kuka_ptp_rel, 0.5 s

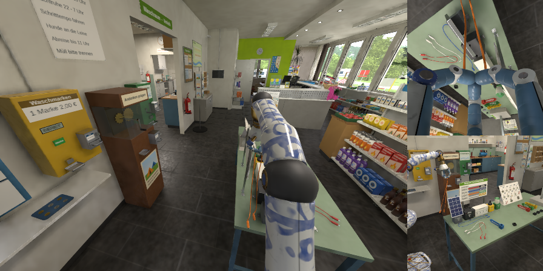R joints 6 25 -4 55 -7 91 -26, 575 -118 1250, 13 -18 -98, 96 28 7, 0, tips 0 -8 133, 7 4 133, -8 4 133. Torso joints 553. Base. Camera 32 150 1608, 90 -1 -45, -1 -100 0

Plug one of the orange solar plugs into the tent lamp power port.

GRIP(0.0)
